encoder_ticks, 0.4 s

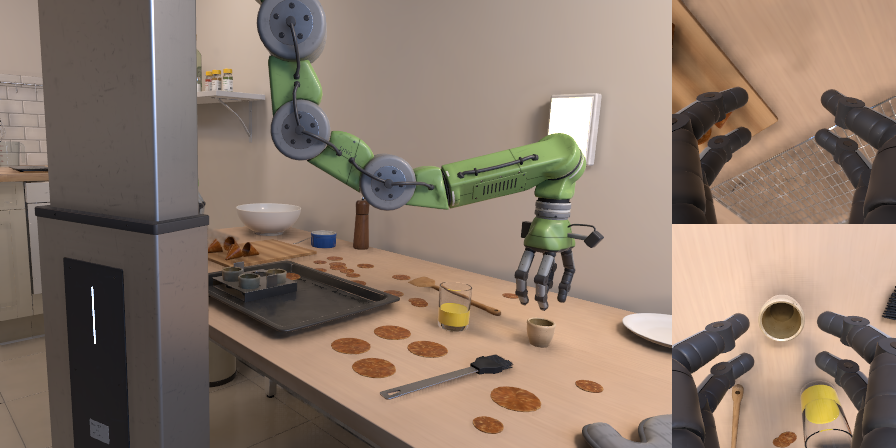R joints 61 6 43 56 131 133 -89, 308 -612 94, 0 0 -100, -93 36 0, 52, tips 18 -34 146, 18 34 146, -18 35 146, -18 -34 146. L joints 31 -9 50 72 62 -150 -24, 431 403 119, 0 0 -100, -57 82 0, 56, tips 18 36 146, 18 -36 147, -18 -36 147, -18 36 147. Torso joints 725. Base. Camera -678 -685 372, 87 45 -17, 47 -88 3
2747,2115,2537,2691,3539,3564,1032,52,18,-34,146,18,34,146,-18,35,146,-18,-34,146,2396,1945,2621,2870,2755,338,1776,56,18,36,146,18,-36,147,-18,-36,147,-18,36,147,725,0,0,2048

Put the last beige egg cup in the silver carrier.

2743,2140,2454,2689,3605,3462,1104,52,18,-34,146,18,34,146,-18,35,146,-18,-35,146,2396,1946,2621,2870,2755,338,1776,56,18,36,146,18,-36,147,-18,-36,147,-18,36,147,725,0,0,2048
